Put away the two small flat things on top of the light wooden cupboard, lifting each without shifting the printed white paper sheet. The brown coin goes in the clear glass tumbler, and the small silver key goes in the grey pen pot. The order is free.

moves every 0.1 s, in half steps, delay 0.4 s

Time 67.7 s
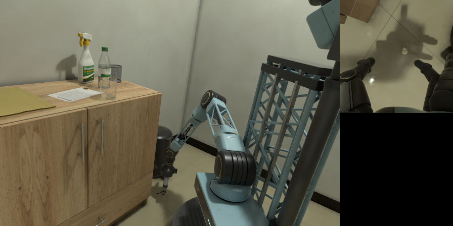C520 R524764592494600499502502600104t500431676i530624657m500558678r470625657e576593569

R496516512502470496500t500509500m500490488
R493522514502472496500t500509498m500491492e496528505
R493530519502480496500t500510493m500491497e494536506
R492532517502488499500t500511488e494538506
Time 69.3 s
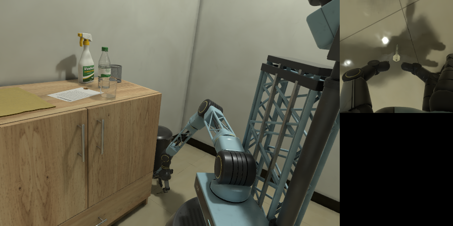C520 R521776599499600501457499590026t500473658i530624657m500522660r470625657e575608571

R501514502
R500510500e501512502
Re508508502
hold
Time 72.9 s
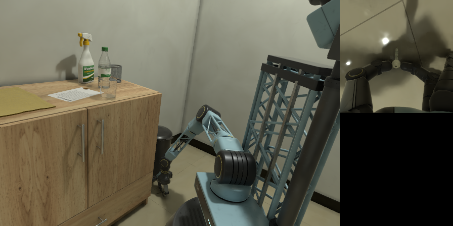C520 R521786600500600500458500591016t500479658i530624657m500519660r470625657e574617572

R500488500t500501499i500495504m500497499r500496503
R500486500t500502500
Ri500497502r500498502
R502498499m500498499r500496503
hold
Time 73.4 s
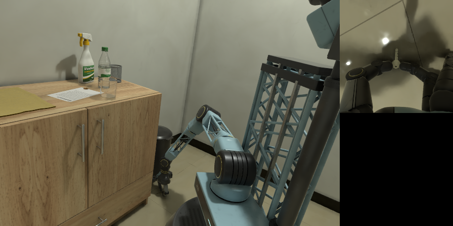C520 R521785600500600500458500591015t500479658i530622659m500517660r470623658e574616572

Rr500498501
R500494500t500503498i500498502m500496498r500498502
R500480500i500495504r500495504
R502464499i500493505r500493505
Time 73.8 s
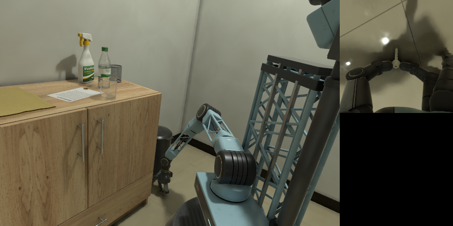C520 R521784600500600500458500591014t500479658i530617663m500517660r470619662e574615572

R505454497i500494504r500496502
R506446494i500495503r500497502e516450495
R508438490501500502500i500496503r500495503e519442492
R511430488503500501500e516428487
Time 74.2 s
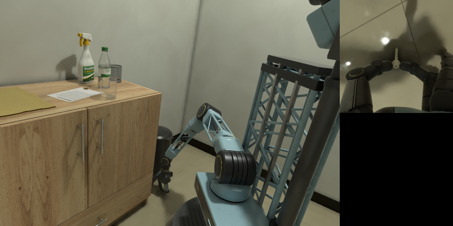C520 R521782600500600500458500591014t500480658i530615665m500517660r470615665e574613572

R513422487504500502500e512418482
R514412486506500501500e513410477
R518404483506500501500
R515402483507498503500
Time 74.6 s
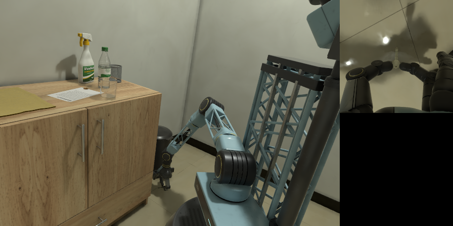C520 R523771598499600501458498591014t500480658i530608669m500517660r470609669e576602571

R515400483507496503500e511400459
R511400483508494502500e514402455
R512400485509492503500e516406451
R509400485509490503500e518408447
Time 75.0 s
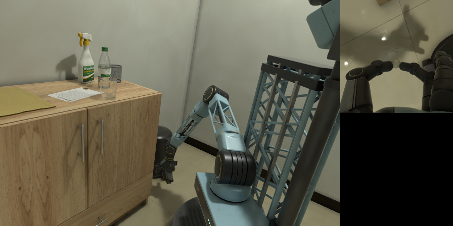C520 R526752595498600506458494591014t500480658i530607671m500517660r470606671e578582566

R508400487510490501500e520412444
R507400488510488501500e522416440
R509400489510488501500e526420435
R508398490510488501500e530424432
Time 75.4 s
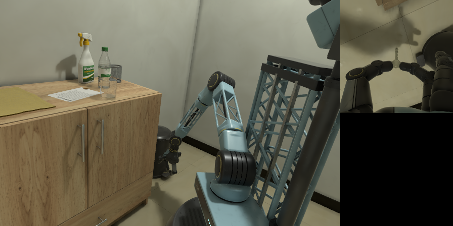C520 R529728592494599514454485587014t500480658i530606671m500517660r470606671e581555552

R506400491510488501500e518424426
R502400492507488500500e499424419
R502400492507490500500e492426415
R503404493506490498500e498436417
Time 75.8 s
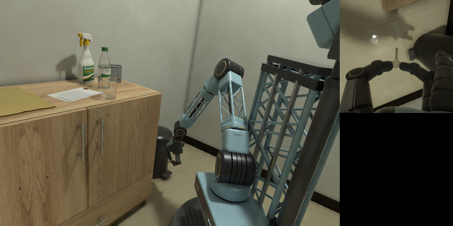C520 R531706589492597522447477581014t500480658i530606671m500517660r470606671e585537538

R502412496506492498500e505448425
R499420496503494498500e509458434
R499428496502494499500e508464442
R501438497e506472451
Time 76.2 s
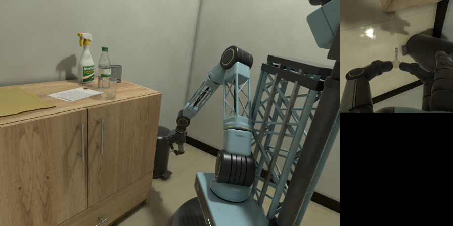C520 R531687588490596527441472576014t500480658i530606671m500517660r470606671e584524524

R499448498499496498500e503478457
R499462498e502486470
R500482500e501494487
R501496502498500501500e502498499
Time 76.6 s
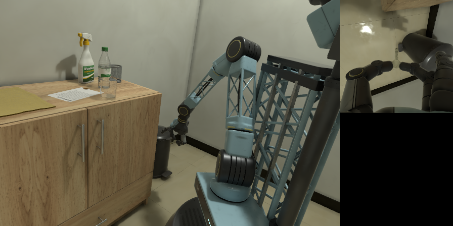C520 R532668587489595530436470571014t500480658i530606671m500517660r470606671e585513506

Re501500502
hold
hold
hold
